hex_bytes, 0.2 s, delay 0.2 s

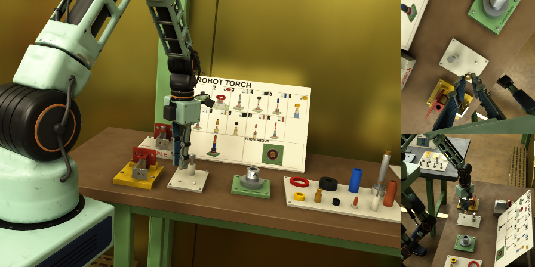R -24 397 995, 4 100 3, 61 0 -79, 19. Camera 472, 3 30 95, 100 -9 0

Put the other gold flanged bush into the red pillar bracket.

78D6AA75685588B548EE8
